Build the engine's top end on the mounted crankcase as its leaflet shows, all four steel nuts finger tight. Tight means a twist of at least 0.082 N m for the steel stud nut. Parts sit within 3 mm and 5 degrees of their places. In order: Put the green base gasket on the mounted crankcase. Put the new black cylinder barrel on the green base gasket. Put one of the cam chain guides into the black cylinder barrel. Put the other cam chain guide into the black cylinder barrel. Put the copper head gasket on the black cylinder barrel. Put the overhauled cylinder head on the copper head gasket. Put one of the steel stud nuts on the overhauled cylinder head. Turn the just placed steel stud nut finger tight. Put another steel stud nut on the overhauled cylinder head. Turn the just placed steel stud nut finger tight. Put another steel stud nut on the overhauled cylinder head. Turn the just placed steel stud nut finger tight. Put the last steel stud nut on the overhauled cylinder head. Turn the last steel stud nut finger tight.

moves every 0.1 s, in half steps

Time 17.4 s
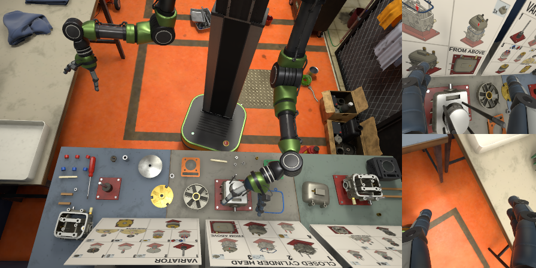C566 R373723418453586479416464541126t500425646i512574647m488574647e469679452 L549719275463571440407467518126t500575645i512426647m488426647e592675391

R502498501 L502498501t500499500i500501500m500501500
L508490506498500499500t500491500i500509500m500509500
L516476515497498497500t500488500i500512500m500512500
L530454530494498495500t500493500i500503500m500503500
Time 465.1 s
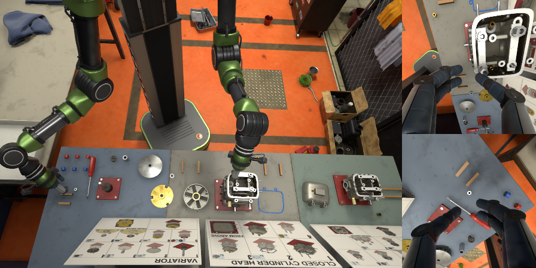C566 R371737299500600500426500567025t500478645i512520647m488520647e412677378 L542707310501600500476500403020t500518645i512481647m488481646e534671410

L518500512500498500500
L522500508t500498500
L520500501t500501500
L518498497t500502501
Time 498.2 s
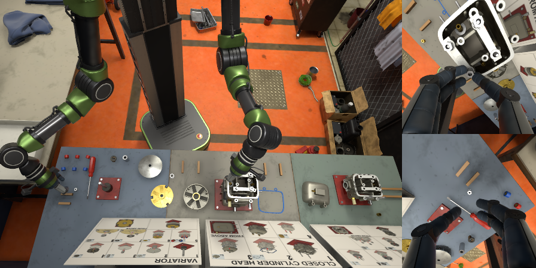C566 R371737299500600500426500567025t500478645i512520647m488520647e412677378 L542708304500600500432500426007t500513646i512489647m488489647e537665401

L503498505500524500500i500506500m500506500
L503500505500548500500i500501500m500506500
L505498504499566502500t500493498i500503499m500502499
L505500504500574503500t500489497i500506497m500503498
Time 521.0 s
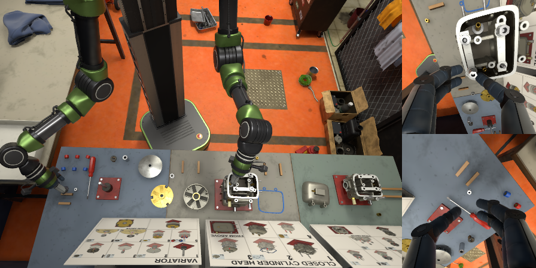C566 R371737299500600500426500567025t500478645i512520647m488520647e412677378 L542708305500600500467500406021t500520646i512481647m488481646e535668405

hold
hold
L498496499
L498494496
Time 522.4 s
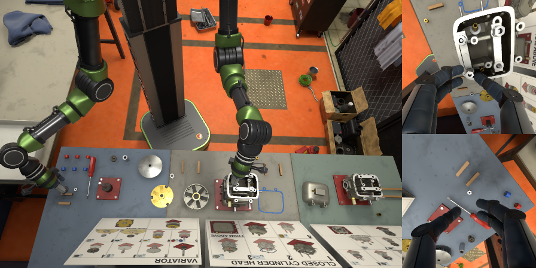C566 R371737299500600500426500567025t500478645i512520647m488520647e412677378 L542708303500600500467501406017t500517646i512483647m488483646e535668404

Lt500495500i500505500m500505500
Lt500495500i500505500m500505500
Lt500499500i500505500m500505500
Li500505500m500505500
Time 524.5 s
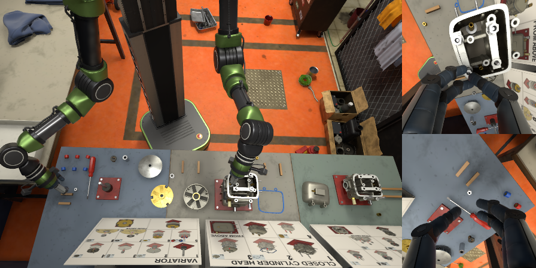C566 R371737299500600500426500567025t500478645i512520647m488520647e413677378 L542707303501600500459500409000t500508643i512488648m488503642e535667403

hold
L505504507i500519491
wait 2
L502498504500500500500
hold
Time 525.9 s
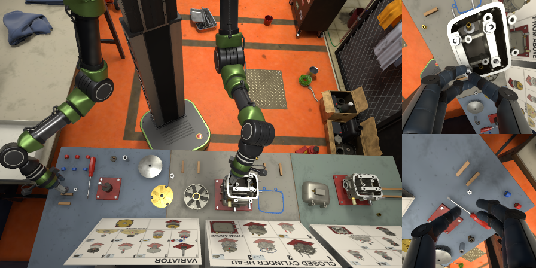C566 R371737299500600500426500567025t500478645i512520647m488520647e412677378 L542707303500600500456500410000t500507643i512488648m488503642e535667403

Lt500501500i500499500m500499500
Lt500502500i500498499m500498500
Lt500503500i500497499m500496500
Lt500505500i500496499m500493501
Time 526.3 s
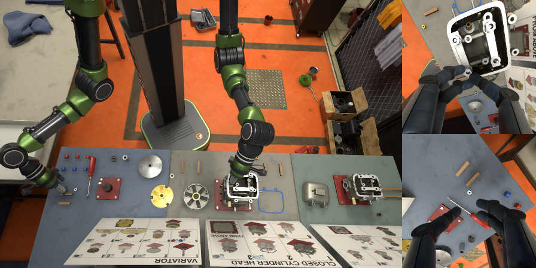C566 R371737299500600500426500567025t500478645i512520647m488520647e412677378 L541707303500600500456500410000t500509643i512485648m488502642e535667403

Lt500507501i500495499m500485503
Lt500506502i500498500m500485504
Lt500505502i500500499m500488503
Lm500493502
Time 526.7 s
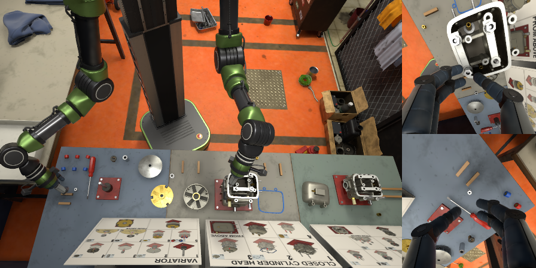C566 R371737299500600500426500567025t500478645i512520647m488520647e412677378 L542707303500600500456500410015t500517645i512482647m488487646e535667403

hold
hold
Lm500499500
hold
Lm500499500
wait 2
L502502504500480500500
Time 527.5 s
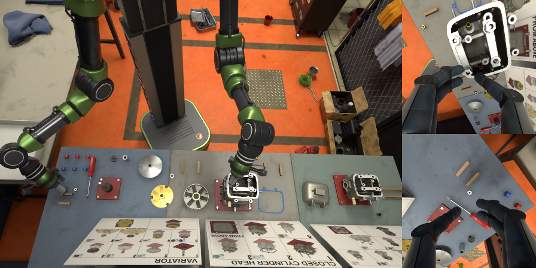C566 R371737299500600500426500567025t500478645i512520647m488520647e412677378 L542707303500600500456500410018t500518645i512483646m488483646e535667403

L503506505500462500500
L503506505500466500500
L502502504500480500500
hold
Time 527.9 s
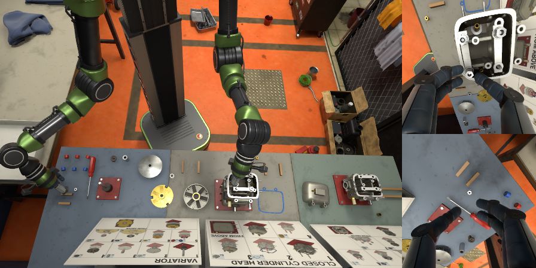C566 R371737299500600500426500567025t500478645i512520647m488520647e412677378 L542708303501600500472500404018t500518645i512483646m488483646e534668404

hold
hold
Lt500492500i500509500
Lt500491500
Li500508500
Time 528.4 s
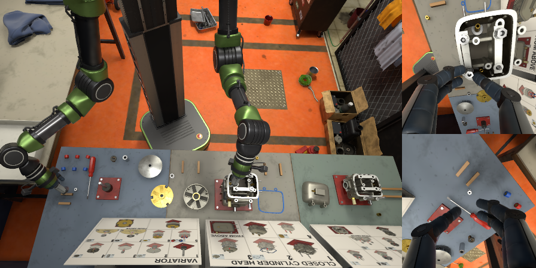C566 R371737299500600500426500567025t500478645i512520647m488520647e412677378 L542708303501600500473500404010t500513646i512488647m488483646e534668404

Lt500494499
Lt500493498i500506499
Lt500495499
Lt500499500
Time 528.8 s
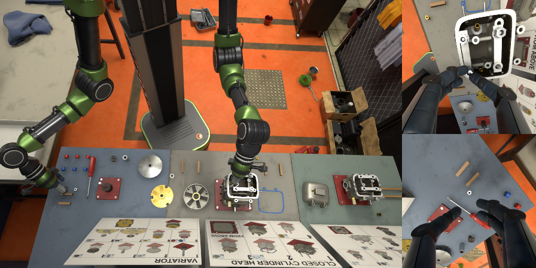C566 R371737299500600500426500567025t500478645i512520647m488520647e412677378 L542708303501600500473500404004t500509645i512491647m488483646e534668404

hold
Li500504499
hold
Lt500497498i500502499
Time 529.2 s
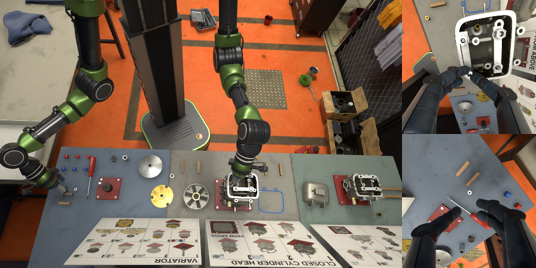C566 R371737299500600500426500567025t500478645i512520647m488520647e412677378 L542708303501600500473500404006t500510646i512492647m488483646e534668404

Li500501499
hold
hold
Lt500497500i500501500
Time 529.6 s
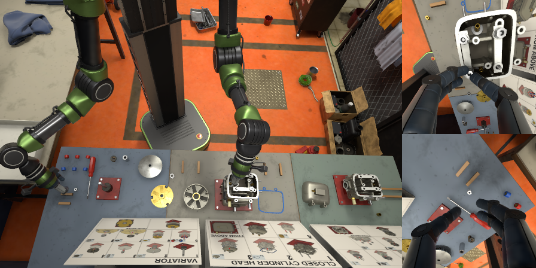C566 R371737299500600500426500567025t500478645i512520647m488520647e412677378 L542708303501600500473500404005t500510645i512491646m488483646e534668404

Lt500501500i500499500
Lt500504500i500496500m500499500
Lt500506500i500494500m500495500
Lt500507500i500493500m500496500
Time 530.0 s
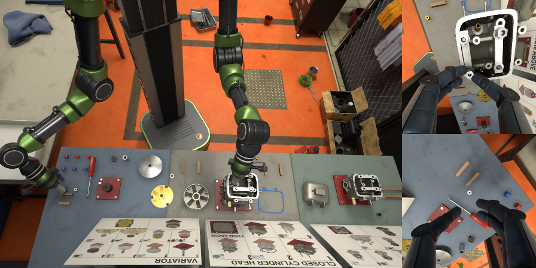C566 R371737299500600500426500567025t500478645i512520647m488520647e412677378 L542708303501600500473501404011t500513645i512488646m488481646e534668404

Lm500499500
Lm500503500
hold
L500498503
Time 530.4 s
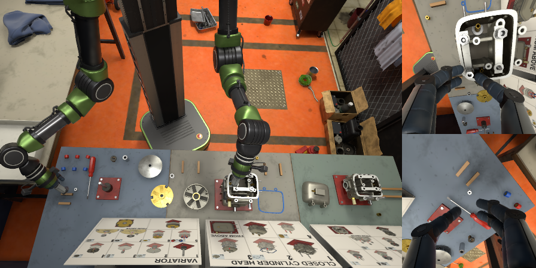C566 R371737299500600500426500567025t500478645i512520647m488520647e412677378 L542708303501600500473501404019t500518645i512483646m488481646e534668404

hold
hold
L509498505
L516496508499500502500
L511494515
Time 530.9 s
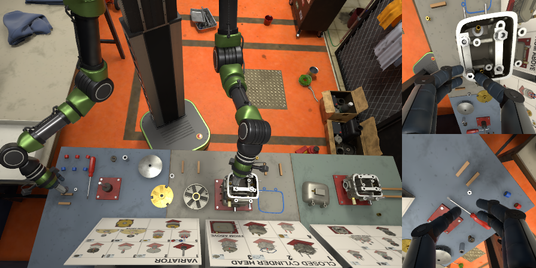C566 R371737299500600500426500567025t500478645i512520647m488520647e412677378 L543708304500600500473500404019t500518645i512483646m488482646e535668405

L501492521
L495494525
L494496523
L495500522t500496499
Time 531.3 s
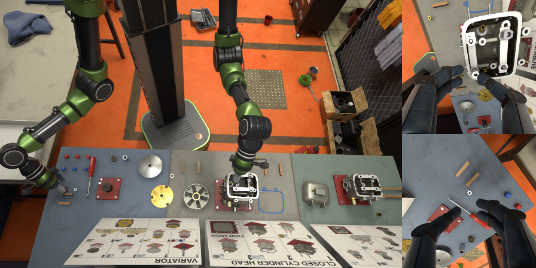C566 R371737298500600500426500567025t500478645i512520647m488520647e412677378 L543707306500600499473499404024t500524646i512483646m488482646e534669407

L498502519t500493499
L502502520t500492498
L506502518t500491498
L512502517t500491498
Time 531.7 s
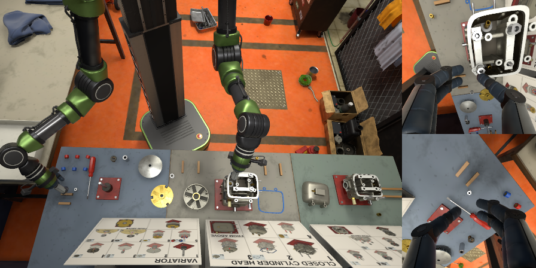C566 R371737299500600500426500568025t500478645i512520647m488520647e412677378 L542707309500600500472500404021t500521646i512483646m488482646e534671409

L516500515t500492498
L520500511
L521500506t500499499
L519500502t500503501
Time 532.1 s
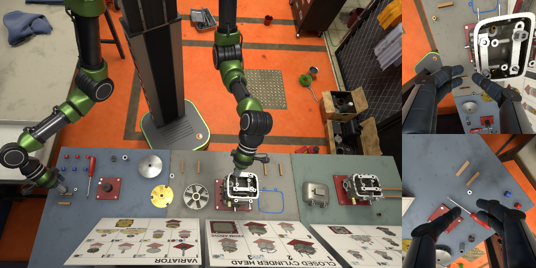C566 R372737299500600500426500567025t500478645i512520647m488520647e413677378 L545708310500600500473500404013t500513644i512483646m488482646e535671411

L515498497t500505501
L512498492
L510498488t500505501
L507500485t500506502
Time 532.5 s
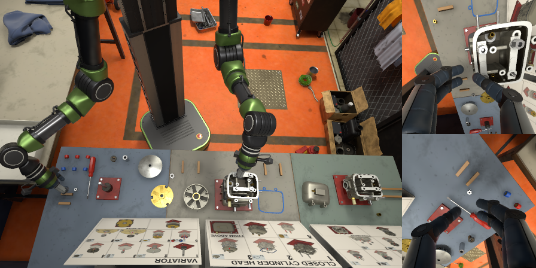C566 R371737299500600500426500567025t500478645i512520647m488520647e412677378 L547707309500600500473500404014t500514644i512483646m488482646e536670409

L501500486t500507502
L496500486t500507502
L492498488t500508502
L486498491
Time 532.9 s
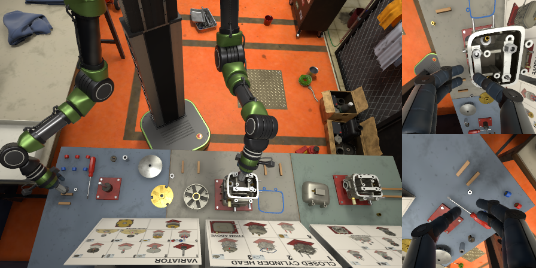C566 R372737299500600500426500567025t500478645i512520647m488520647e412677378 L548707307500600500473500404016t500516645i512483646m488482646e536669407

L484498494t500508502
L482498500
L481498505
L482498509t500499500
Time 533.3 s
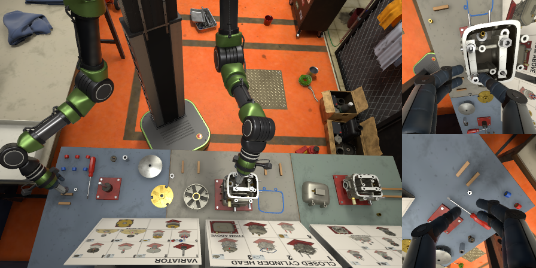C566 R371737298500600500426500567025t500478645i512520647m488520647e412677378 L545707305500600500473500404025t500525647i512483646m488482646e535669406

L485498511t500497500
L490498512t500495499
L493500515t500494499
L496500515t500493498
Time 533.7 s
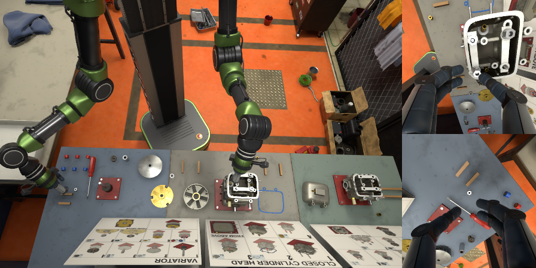C566 R371737299500600500426500568025t500478645i512520647m488520647e412677378 L543707307500600500473500404025t500525647i512483646m488482646e534670407

L497502516t500491498
L500502516t500490498
L504502517t500489498
L512502517
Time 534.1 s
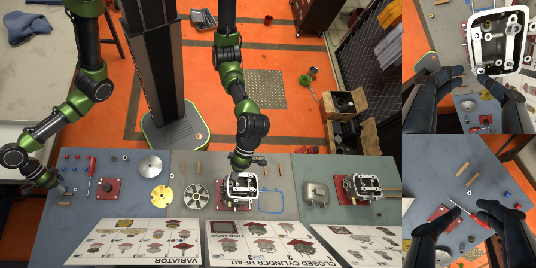C566 R371738299500600500426500567025t500478645i512520647m488520647e412677378 L542707308500600500472500404021t500521646i512483646m488482646e534670409

L516500515t500491497
L520500511t500499499
L519498508t500502500
L519498502t500505501
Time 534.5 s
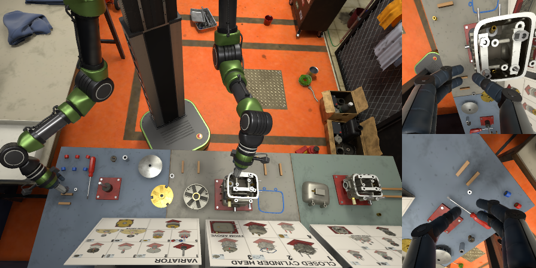C566 R372737299500600500426500567025t500478645i512520647m488520647e413677378 L545708311500600500473500404014t500514644i512483646m488482646e535671411

L517498496t500505501
L513498490t500505501
L509498486t500505501
L504500485t500506502
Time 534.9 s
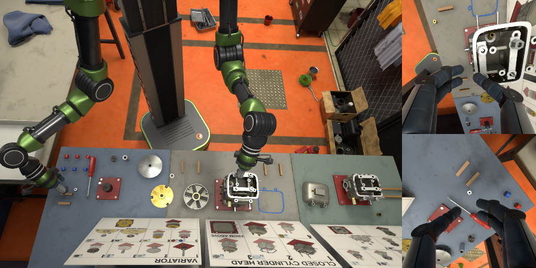C566 R371737299500600500426500567025t500478645i512520647m488520647e412677378 L547707309500600500473500404015t500515644i512483646m488482646e536670409

L501500486
L496502486t500508503
L492500488t500509503
L486500491t500510503
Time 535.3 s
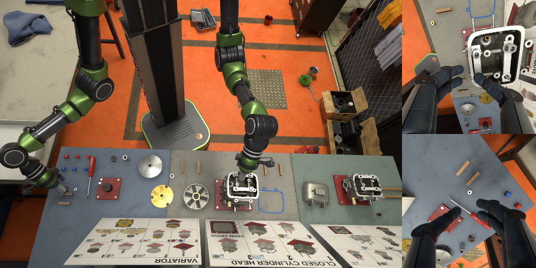C566 R372737299500600500426500567025t500478645i512520647m488520647e412677378 L548707307500600500473500404017t500517645i512483646m488482646e536669407

L484498494t500508502
L481498498t500509502
L477498499
L472498493
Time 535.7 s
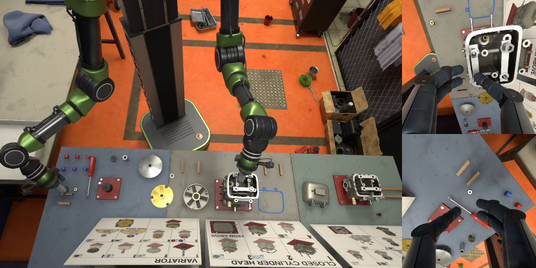C566 R372737299500600500426500567025t500478645i512520647m488520647e412677378 L547707306501600500474500404017t500517645i512483646m488482646e536669406

L470500486t500510502
L470502486
Lt500501500
L497498500t500495499
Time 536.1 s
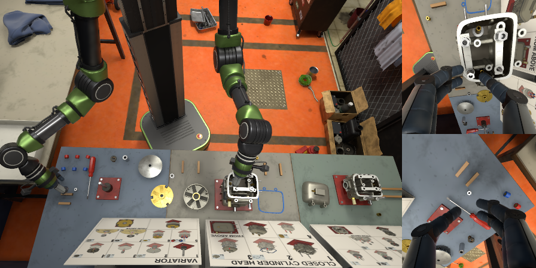C566 R371738299500600500426500568025t500478645i512520647m488520647e412677378 L543708303500600500473500404026t500526647i512483646m488482646e534668405

Lt500493499
Lt500494499
hold
hold
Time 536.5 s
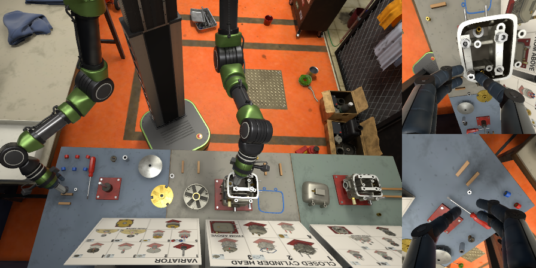C566 R372737299500600500426500567025t500478645i512520647m488520647e412677378 L544708304500600500473500404019t500519646i512483646m488482646e535668405

L493498502500524500500
L489498504503542500500
L492498504501540498500
L497500503500522500500
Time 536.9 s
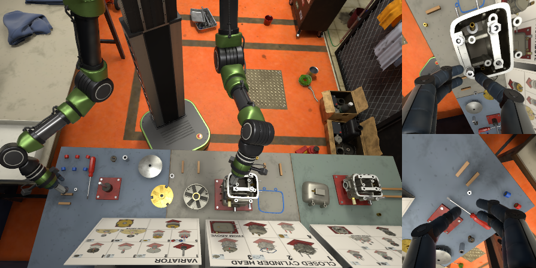C566 R371737299500600500426500567025t500478645i512520647m488520647e412677378 L542708304500600501456501410019t500519646i512483646m488482646e535667403

hold
hold
hold
hold
Lt500494500i500505500m500505500
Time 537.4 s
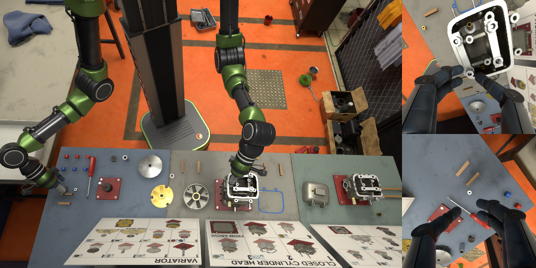C566 R371737299500600500426500567025t500478645i512520647m488520647e412677378 L542708304500600500454501411019t500519646i512483646m488482646e536667403

hold
Lt500494500
Lt500494500i500505500m500505500
Lt500497500i500505500m500505500
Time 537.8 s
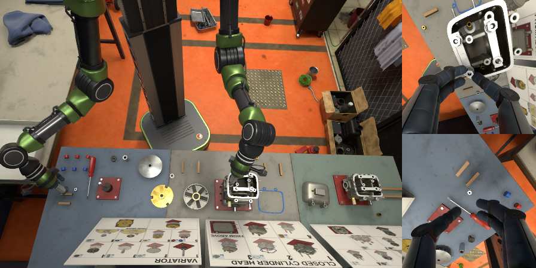C566 R371737299500600500426500567025t500478645i512520647m488520647e412677378 L542708304500600500454501411008t500513646i512488647m488487646e536667403

Lt500500499i500505500m500505500
Li500500499m500505500
Lm500505500
Lt500495498i500504498m500502499
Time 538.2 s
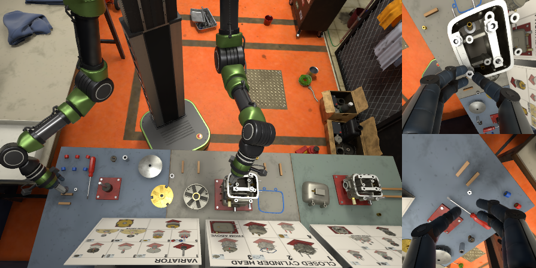C566 R371737299500600500426500567025t500478645i512520647m488520647e412677378 L542708304500600501454501411005t500513646i512489647m488493647e536667403

Lt500488496i500510497m500506497
Lt500487495i500511497m500506497
Lt500491496i500509497m500503498
L502498504500508500500
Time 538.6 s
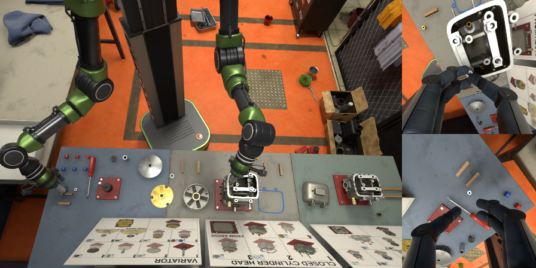C566 R371737299500600500426500567025t500478645i512520647m488520647e412677378 L542708303500600500454501411000t500508644i512491646m488498644e536667403

L503498505500524500500
L503498505500536500500t500493498
L503498505500544500500m500501500
L503498505500538500500t500490496i500510496m500502499
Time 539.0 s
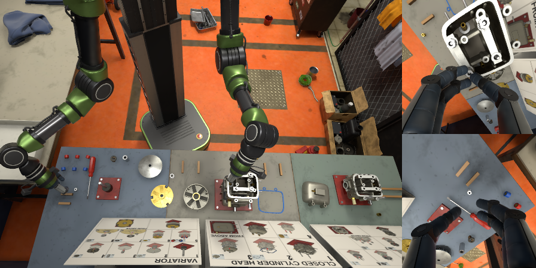C566 R371737299500600500426500567025t500478645i512520647m488520647e412677378 L542708304501600501442501419000t500510645i512490647m488498644e537666401

Lt500488494i500512495m500504498
Lt500486493i500514494m500505498
Lt500484492i500516494m500505498
Lt500482491i500518492m500506497
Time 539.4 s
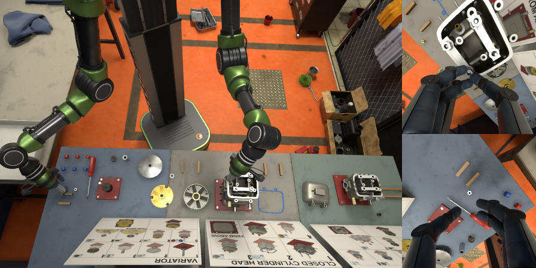C566 R371737299500600500426500567025t500478645i512520647m488520647e412677378 L542708304501600501431501427000t500510645i512489647m488501643e537665400

Lm500506497
L503500505500502500500i500517492
L505500504500512500500
L506502505500522500500
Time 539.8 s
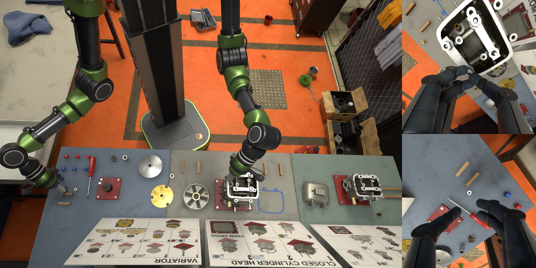C566 R371737299500600500426500567025t500478645i512520647m488520647e413677378 L542708304501600501430501429000t500508644i512489647m488502642e537665400

L506502505500520500500
hold
hold
L505502504
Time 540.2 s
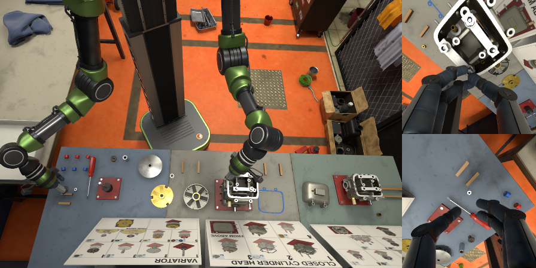C566 R371737299500600500426500567025t500478645i512520647m488520647e413677378 L542707304501600500424501435000t500507643i512490647m488503642e538664399

hold
hold
L506504502500510500500
L507504504500520500500
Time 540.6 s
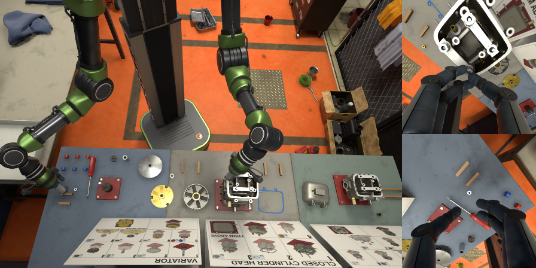C566 R371737299500600500426500567025t500478645i512520647m488520647e413677378 L542707304500600500423501437000t500507643i512488648m488503642e538664399

L507504504500520500500
hold
hold
hold
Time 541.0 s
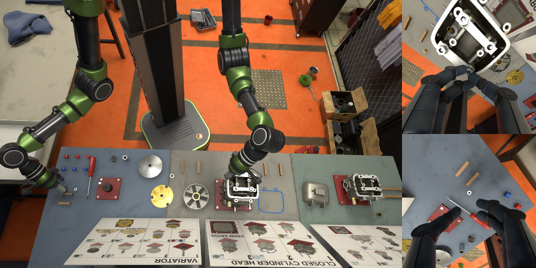C566 R371737299500600500426500567025t500478645i512520647m488520647e413677378 L542707304500600500417500444000t500507643i512488648m488503642e539663398

L507504504500512500500
L507504504500520500500
L509504502500520500500
hold
